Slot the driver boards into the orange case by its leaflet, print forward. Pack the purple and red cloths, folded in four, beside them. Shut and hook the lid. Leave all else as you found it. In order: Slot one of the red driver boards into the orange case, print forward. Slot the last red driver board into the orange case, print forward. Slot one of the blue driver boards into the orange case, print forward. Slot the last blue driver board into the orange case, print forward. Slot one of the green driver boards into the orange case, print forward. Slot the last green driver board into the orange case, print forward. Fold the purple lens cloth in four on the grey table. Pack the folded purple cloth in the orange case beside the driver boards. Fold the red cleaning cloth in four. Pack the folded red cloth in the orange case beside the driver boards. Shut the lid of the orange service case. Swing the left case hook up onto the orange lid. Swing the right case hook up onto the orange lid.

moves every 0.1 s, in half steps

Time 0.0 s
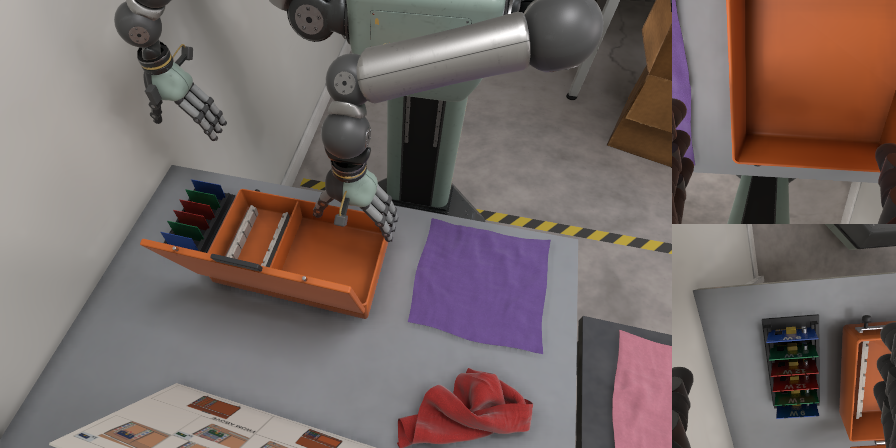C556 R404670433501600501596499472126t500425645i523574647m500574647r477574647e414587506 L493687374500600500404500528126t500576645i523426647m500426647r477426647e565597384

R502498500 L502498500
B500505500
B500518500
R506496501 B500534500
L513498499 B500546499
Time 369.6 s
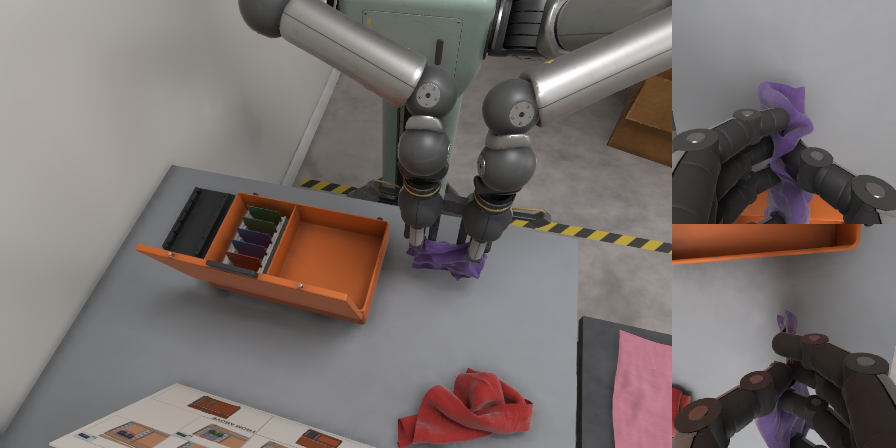C556 R523686364503600499528500596000t500497642i523502644m500512647r477502644e467597416 L547686355497600501471500404001t500507642i523494645m500488647r477493645e614597387

hold
hold
hold
hold
hold
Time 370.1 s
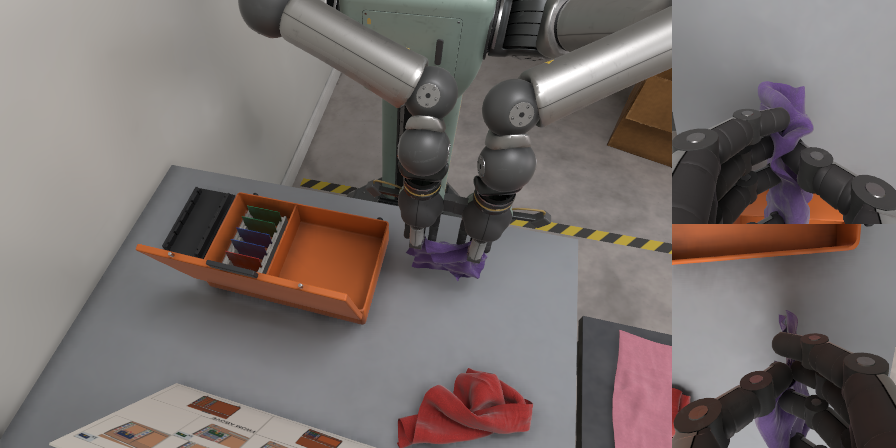C556 R523686364503600499528500596000t500497642i523502644m500512647r477502644e467597416 L547686355497600501471500404001t500507642i523494645m500488647r477493645e614597387

hold
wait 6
R499496504 L497496505
R496494507 L496494509
R493490513 L495490513
R490486518 L492486519
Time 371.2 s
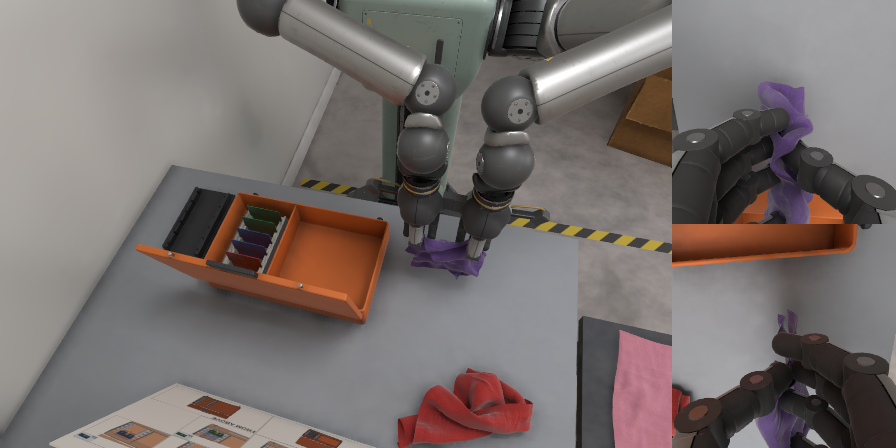C556 R523685365503600499528500596000t500497642i523502644m500512647r477502644e466596416 L547686356497600501471500404001t500507642i523494645m500488647r477493645e614597387

R486480525 L488480526
R485478531 L483476529
R480474534 L480474534
R477472538 L476472540
R472472543500502498500 L474474543
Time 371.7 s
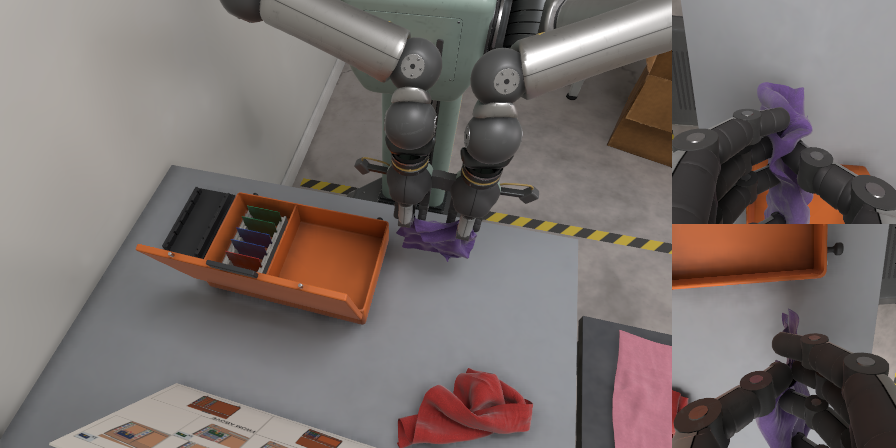C556 R518679373503600499528500596000t500497642i523502644m500512647r477502644e458592421 L542680364497600501471500404001t500507642i523494645m500488647r477493645e613594389

R469478544 L469478544e479474512
R465486543 L466486541e474468516
R465492543 L466492541e471476510
R461498542 L463496543
R459498544 L459498544
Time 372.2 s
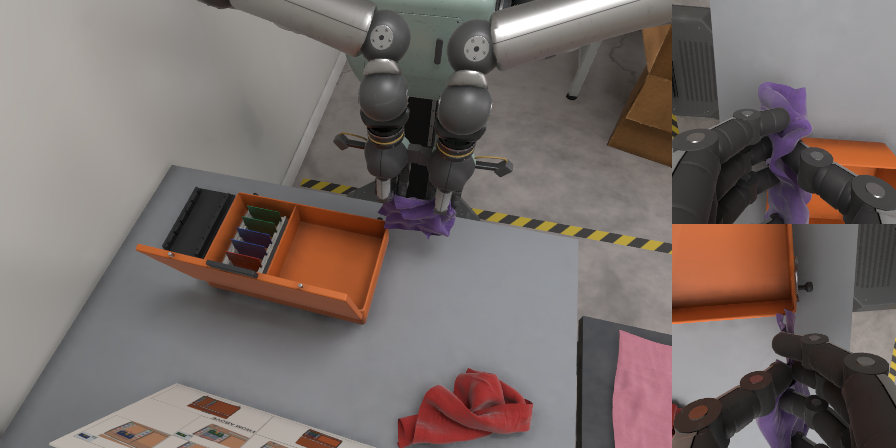C556 R509676384504600499529500596000t500497642i523502644m500512647r477502644e445589427 L533676375497600501471500404001t500507642i523494645m500488647r477493645e607587392

R457498545 L455500545
R455498545 L454498547
R453500544 L455498545
R453498544 L453500542
R454498541 L452500540e452492501
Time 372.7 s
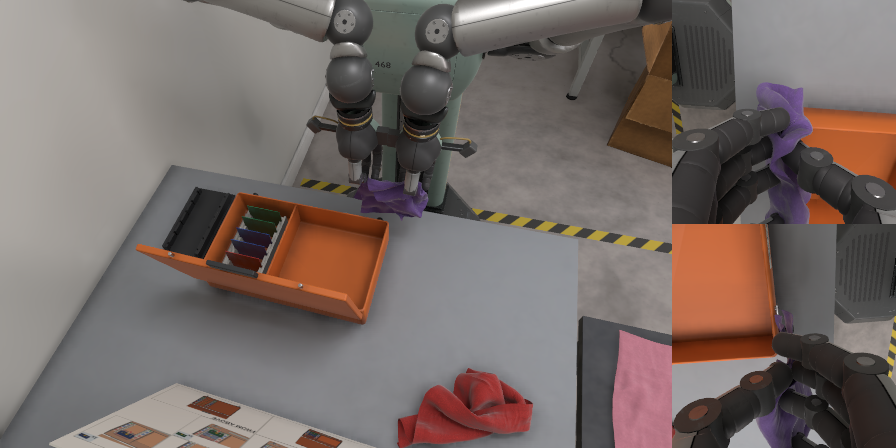C556 R496676395504600499529500596000t500497642i523502644m500512647r477502644e431590435 L521676386497600501471500404001t500507642i523494645m500488647r477493645e596586390

R452498538 L452498538
R453500534e464496541 L453498534
R454500530e471486547 L454500530e450506493
R456502523e472494541 L456502523e453510491
R455508518 L457510519
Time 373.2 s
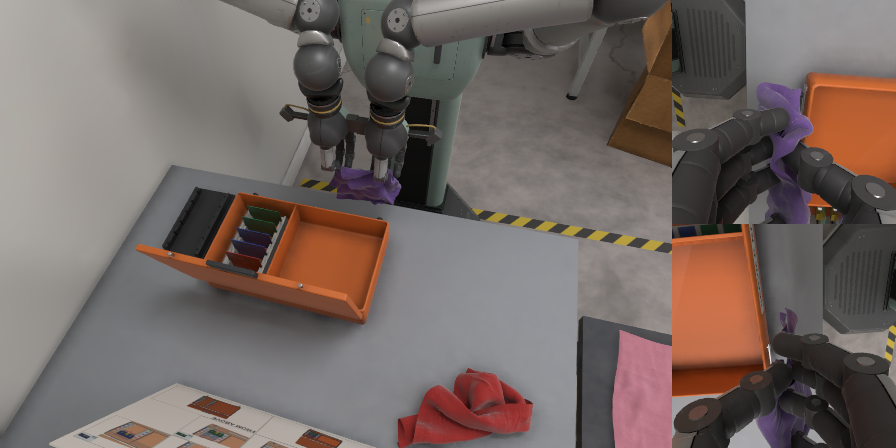C556 R483676403504600499529500596000t500497642i523502644m500512647r477502644e420589446 L507677395497600501471500404001t500507642i523494645m500488647r477493645e583586390

R456526514 L458526515
R462540512 L462540514
R475544502 L475542502
R488538491 L490538489
R492536473500500502500 L494536472
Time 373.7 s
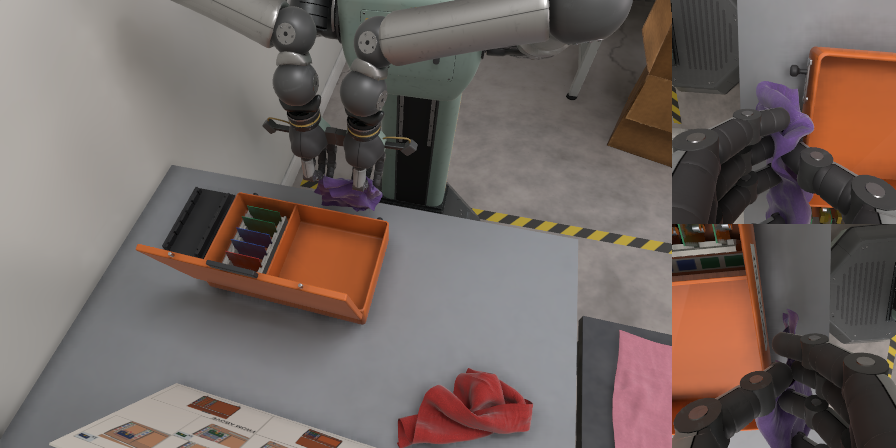C556 R474686404504600499529500596000t500497642i523502644m500512647r477502644e413596448 L499686396497600501471500404001t500507642i523494645m500488647r477493645e572591387

R492534457 L490534457
R487534448e512514468 L485534449
R484532447 L484532447
R484528453500500502500 L487528452
R487526458 L489524458498500500500
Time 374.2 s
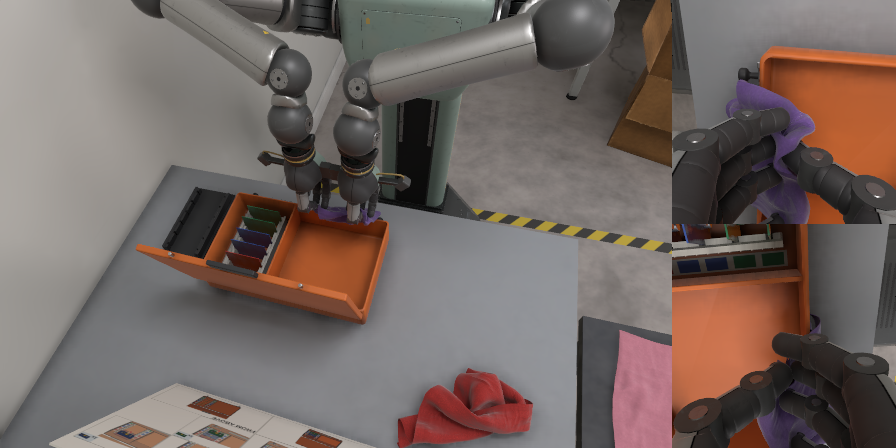C556 R470695391503600500529499596000t500497642i523502644m500512647r477502644e416600439 L495695382497600502471501404001t500507642i523494645m500488647r477493645e568597383

R490522465500500502500 L492520465
R492516472500500502500 L492516472
R495512476e506516481 L493514476498500500500
R496508481498500501500e504516484 L496510483
R496506489 L498504489
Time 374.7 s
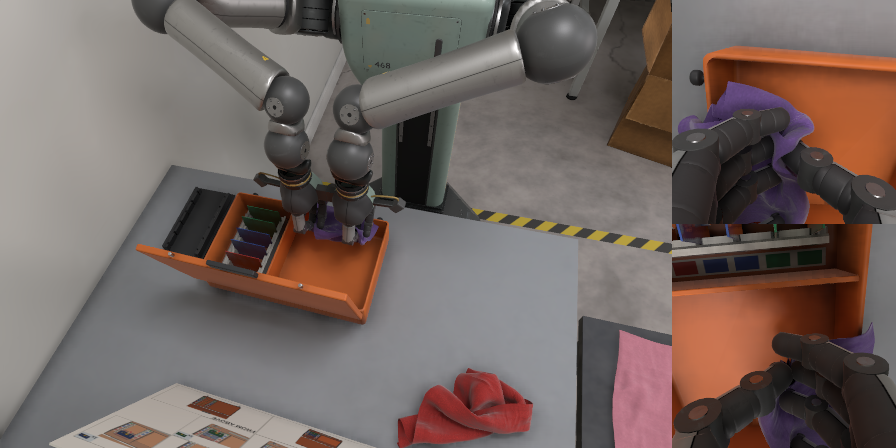C556 R468700383502600500528500596000t500497642i523502644m500512647r477502644e418604434 L492700374498600501471500404001t500507642i523494645m500488647r477493645e564600382

R499502496500500502500 L499502494
R500500498
hold
hold
hold
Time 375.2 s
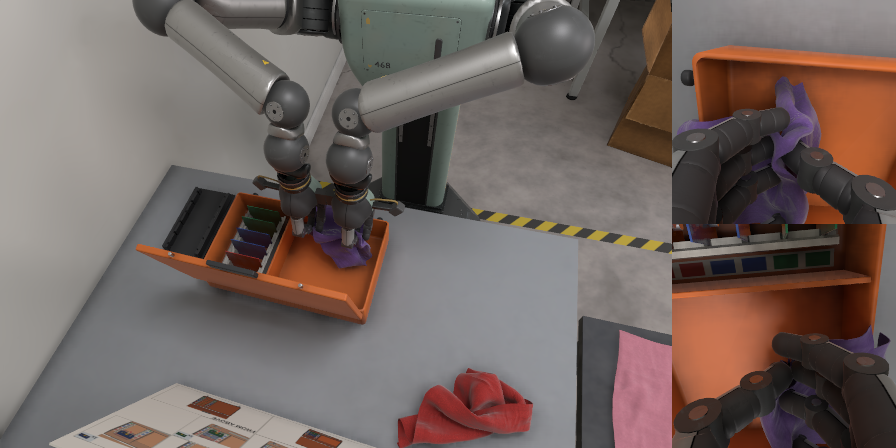C556 R468700382502600500528500596000t500497642i523502644m500512647r477502644e418604434 L492701373498600500471500404001t500507642i523494645m500488647r477493645e563601382

hold
R503498503
R506498501 L504498501
hold
L504498501
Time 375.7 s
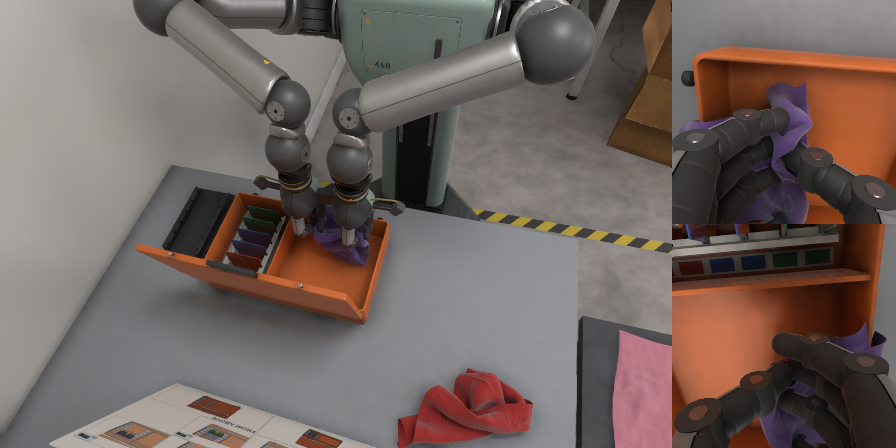C556 R468700382502600499528500596000t500497642i523502644m500512647r477502644e419604433 L492701373498600500471500404001t500507642i523494645m500488647r477493645e564601382

L504498501500500498500
hold
hold
hold
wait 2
R500496498 L500496498498500501500e497496503
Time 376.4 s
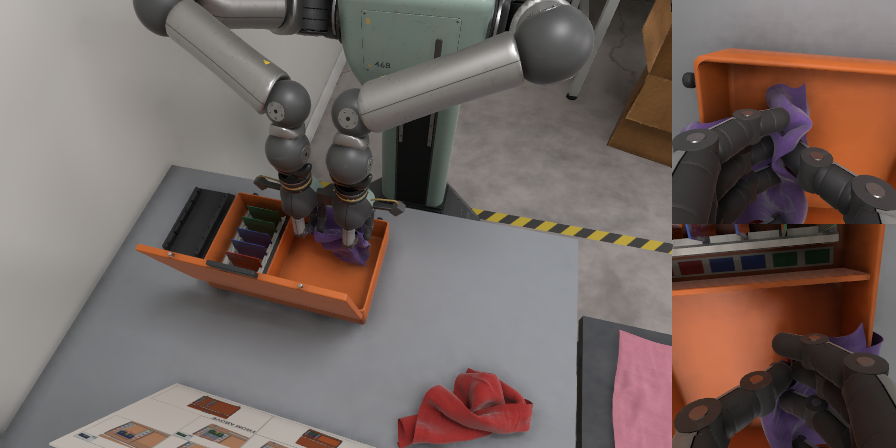C556 R468700382502600499528500596000t500497642i523502644m500512647r477502644e419604433 L493701373499600501471500404001t500507642i523494645m500488647r477493645e563600382

R499492494498500500500 L499494494e497494505
R497488487496500501500 L497488487496500501500
R494484480493500503500 L494484480495500503500
R494482474493500503500 L493482476493500503500
R494482472493500503500 L492484473493500503500
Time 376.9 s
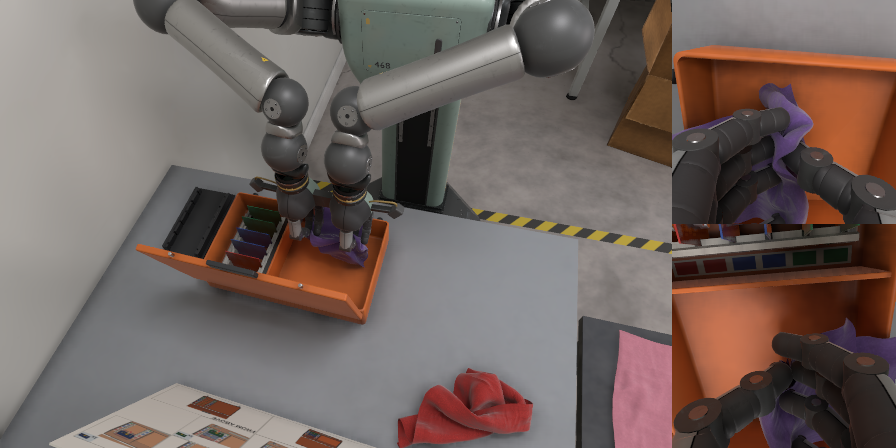C556 R467697377501600496528504596000t500497642i523502644m500512647r477502644e419603433 L491698368497600497471496404001t500507642i523494645m500488647r477493645e563598384

R494482474493500503500 L492484473491500502500
R492484473491500502500 L492484472491498502500
R492484472491500502500 L494484472493500503500
R492484472493500503500 L492484472493500503500t500493497
R492486472493500503500 L492484472493500503500
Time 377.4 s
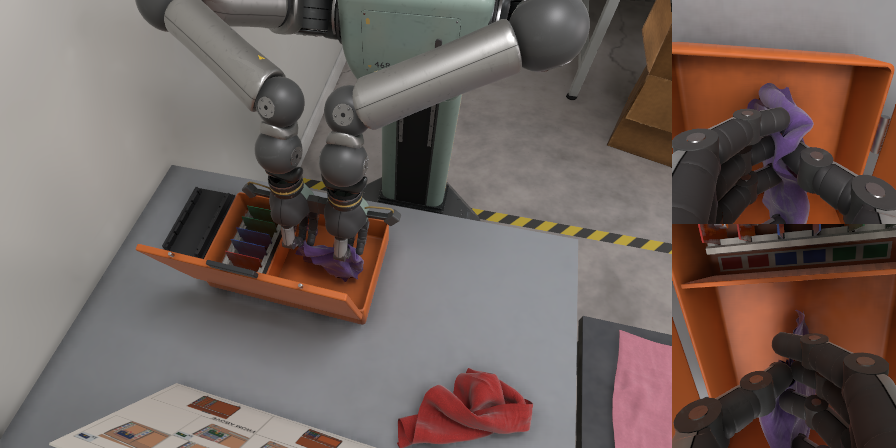C556 R464693369499599489528511595000t500497642i523502644m500512647r477502644e421602433 L489694360495599490472489405001t500507642i523494645m500488647r477493645e561597385

R492486472493500503500 L492486472493500503500
R492486473493500503500 L494488474493500503500
R493488476493500503500 L493488476493500503500
R496492483493500503500e510494494 L496490481
R498494489 L498494489496500501500
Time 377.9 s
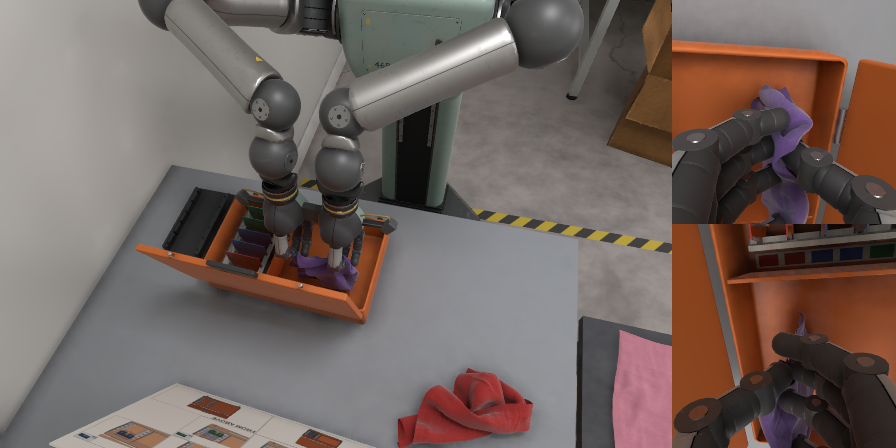C556 R462691362497599483528517595000t500497642i523502644m500512647r477502644e423600432 L486691353494599485472484405001t500507642i523494645m500488647r477493645e560597386

L501498496
R502498500
hold
hold
hold
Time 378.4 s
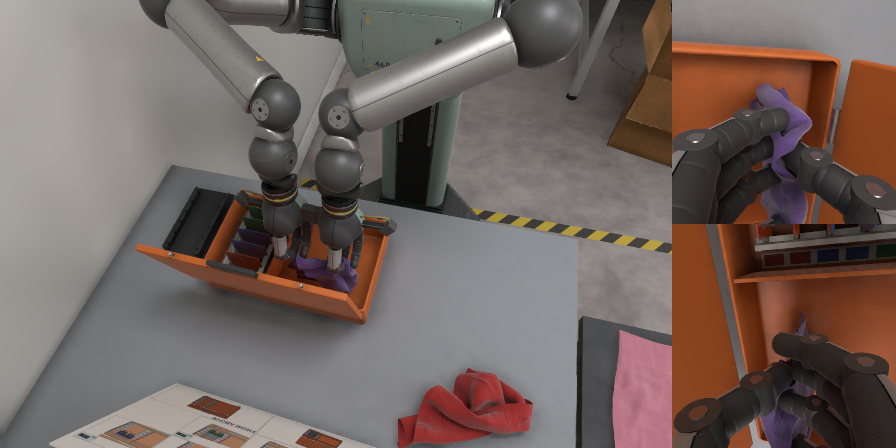C556 R462690361497598483528517594000t500497642i523502644m500512647r477502644e423600432 L486691352494598484472482406001t500507642i523494645m500488647r477493645e559596386

hold
hold
hold
hold
hold
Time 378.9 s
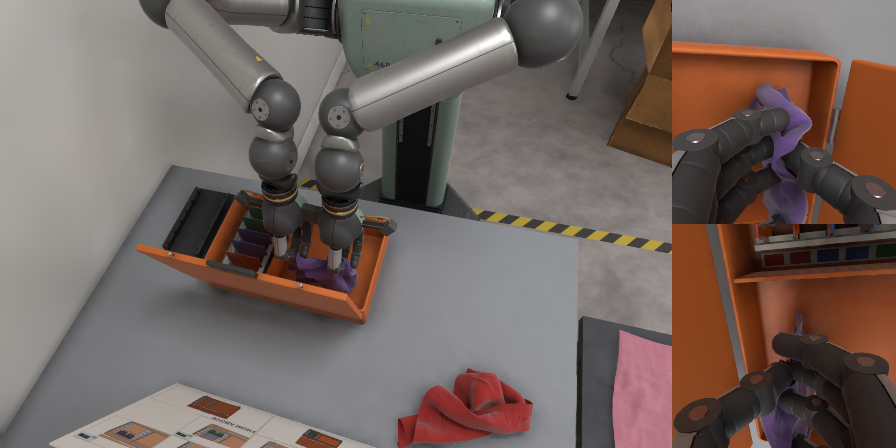C556 R462690361497598483528517594000t500497642i523502644m500512647r477502644e423600432 L486691352494598484472482406001t500507642i523494645m500488647r477493645e559596386

hold
hold
hold
hold
hold
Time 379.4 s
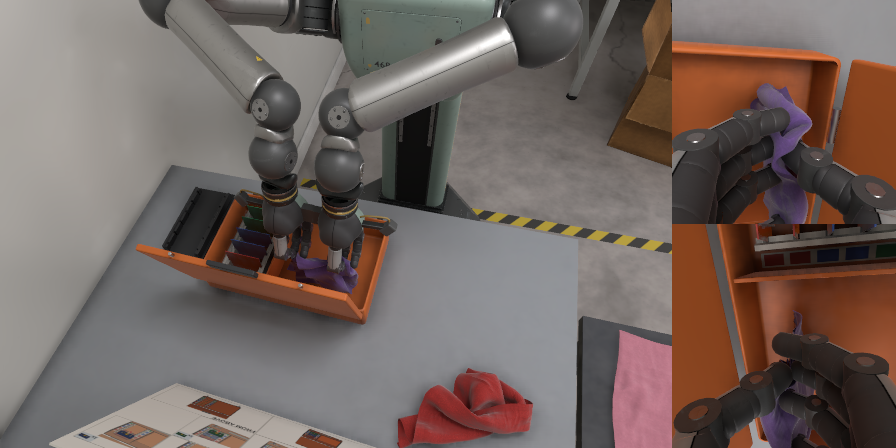C556 R462690361497598483528517594000t500497642i523502644m500512647r477502644e423600432 L486691352494598484472482406001t500507642i523494645m500488647r477493645e559596386

hold
hold
hold
hold
R501502502 L501500502
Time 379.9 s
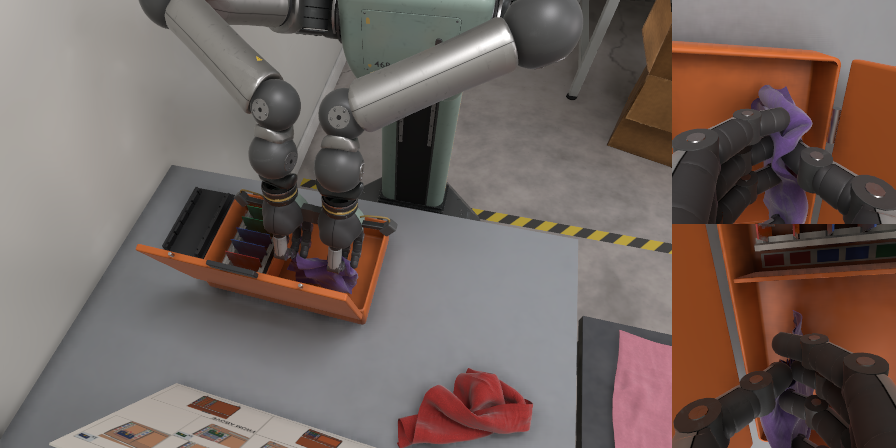C556 R462690361497598483528517594000t500497642i523502644m500512647r477502644e423600432 L486691352494598484472482406001t500507642i523494645m500488647r477493645e559596386

R501506502 L501506502502500500500
R503514505502500500500 L503514505
R504520507 L504520507502500500500
R506524512504500499500 L506524512502500499500
R507526516505500497500 L507526516504500499500
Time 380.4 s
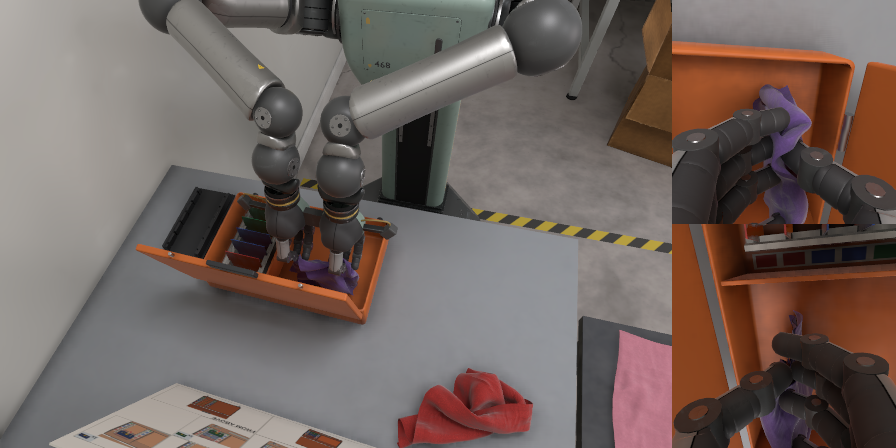C556 R463695362497599485528516595000t500497642i523502644m500512647r477502644e423602431 L487695354494599486472484405001t500507642i523494645m500488647r477493645e559599385

R506526520505500497500 L508526520504500499500
R509524525506500499500 L509524523507500497500
R510522529506500499500 L510522527507500497500
R512522529507500497500 L512520529506500499500e499508496
R512522529507500497500 L512522529506500499500
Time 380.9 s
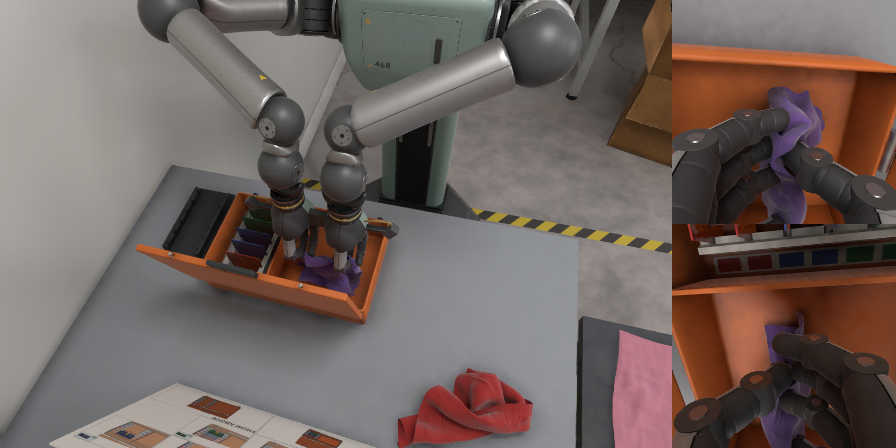C556 R464702369499600490528510595000t500497642i523502644m500512647r477502644e421606430 L488702360495599491472490405001t500507642i523494645m500488647r477493645e560602383

R510522529506500499500 L510522529507500497500
R510524527506500499500 L510524529507500497500
R509524525506500499500 L508524527505500497500
R509524525506502499500 L509524525505500497500
R508524527506502499500 L509524525505500497500
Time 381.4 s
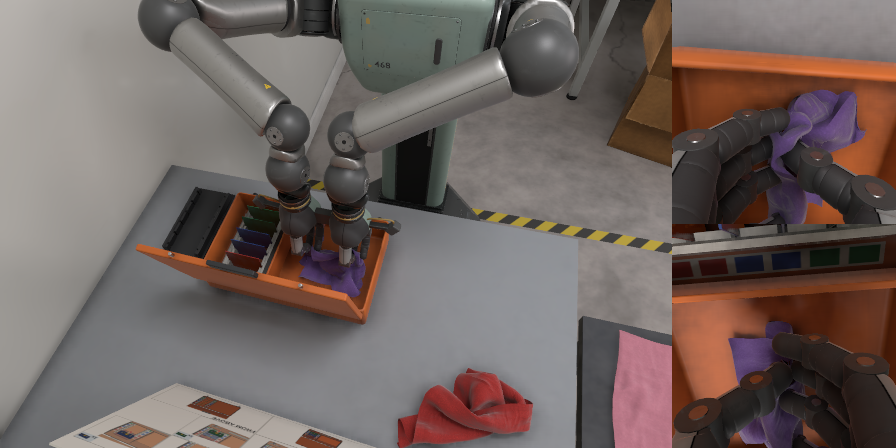C556 R466709376500600496529504596000t500497642i523502644m500512647r477502644e420609429 L490709367498600496471496404001t500507642i523494645m500488647r477493645e559605381

R511524525506500499500e504508493 L511524525507500497500
R509522523506500499500 L509522525507500497500
R509520523506500499500 L508520520505500497500
R508518520506500499500 L506518518505500497500
R505512514504500499500 L505512514504500499500
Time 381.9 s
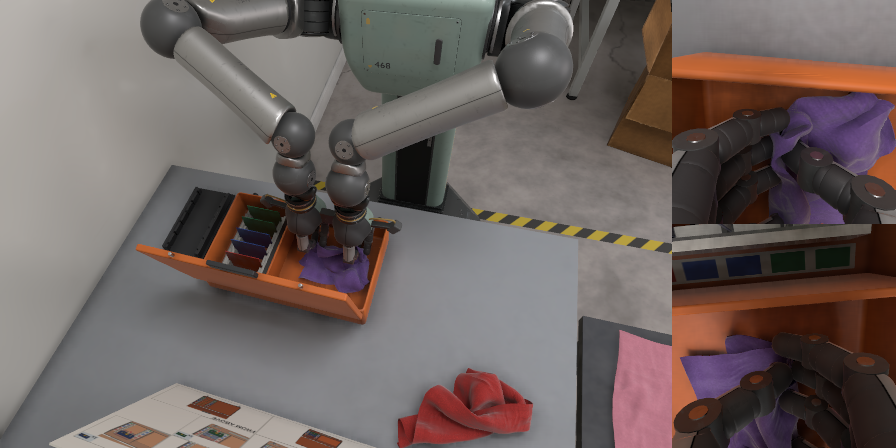C556 R468715382500600502529498596000t500497642i523502644m500512647r477502644e420611428 L492715373501600502471502404001t500507642i523494645m500488647r477493645e558609380

R504506507502500499500 L504506509504500499500
hold
R501498502 L503500503
hold
hold
R502500500502500500500 L502498500502500500500
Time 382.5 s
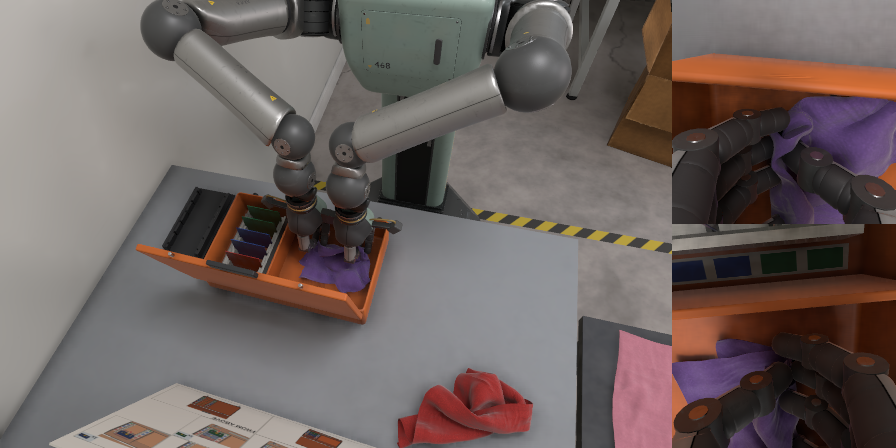C556 R468716382501600503529497596000t500497642i523502644m500512647r477502644e420612427 L493716374501600504471504404001t500507642i523494645m500488647r477493645e558609379

R500500498504500499500t500503499i500502501m500491497r500502501 L502500499t500496499i500499500m500507498r500501500
Rt500494501i500508502m500497498r500507502 L502500499502500499500t500504501i500494501m500501499r500495501
R501500502t500488503i500513503m500503499r500512503 Lt500509502i500491501m500497499r500492501
Rt500487502r500511502 L500498502500500500500t500510502i500492501r500492501
Rt500490502i500507501 Lt500508502i500495501
